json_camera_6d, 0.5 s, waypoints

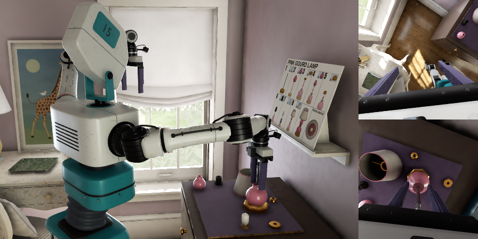R 319 260 1311, 0 97 24, 27 23 -94, 58. L -237 -153 1624, 0 97 24, 70 17 -70, 128. Base. Camera 1544, 0 -97 -25
{"right": {"position": [0.319, 0.260, 1.311], "rotation": [0.964, -0.069, 0.257, 0.266, 0.233, -0.935], "gripper": 0.058}, "left": {"position": [-0.237, -0.153, 1.624], "rotation": [0.718, -0.172, 0.675, 0.696, 0.174, -0.696], "gripper": 0.128}, "base": [0.000, 0.000, 0.000]}

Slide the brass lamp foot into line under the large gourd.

{"right": {"position": [0.319, 0.220, 1.301], "rotation": [0.964, -0.068, 0.257, 0.266, 0.234, -0.935], "gripper": 0.058}, "left": {"position": [-0.238, -0.153, 1.624], "rotation": [0.718, -0.172, 0.675, 0.696, 0.173, -0.696], "gripper": 0.128}, "base": [0.000, 0.000, 0.000]}
